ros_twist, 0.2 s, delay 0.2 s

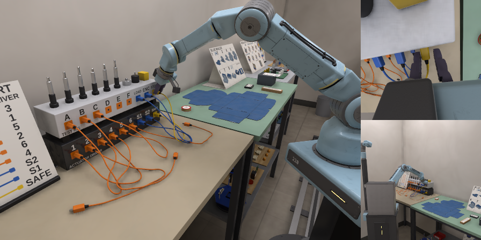R 617 -447 1024, 33 -36 -87, -73 -69 1, 24. Base. Camera 733 525 1325, -20 -89 -41, -98 22 1

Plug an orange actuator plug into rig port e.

twist: {linear: {x: -0.055, y: 0.049, z: 0.045}, angular: {x: 0.00, y: 0.00, z: 0.07}}
gripper: {position: 0.024}
cmd_vel: {linear: {x: 0.000, y: 0.000}, angular: {z: 0.00}}
